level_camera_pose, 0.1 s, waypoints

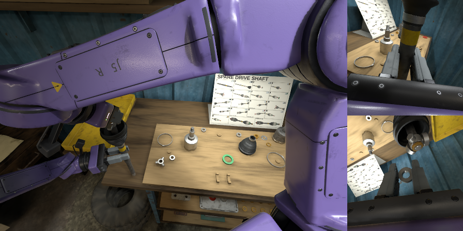R -161 285 288, 8 79 61, -93 -16 33, 27. L -185 522 320, 97 -1 25, 25 0 -97, 25. Base. Head -23 45. Camera 713, 0 71 71, 100 0 0
R460571322508579561407484533027 L454630330597499525525500403025 B500500500 E500500

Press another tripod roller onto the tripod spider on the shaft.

R453570316500579562400498503017 L454631330597499525525500403015 E505500
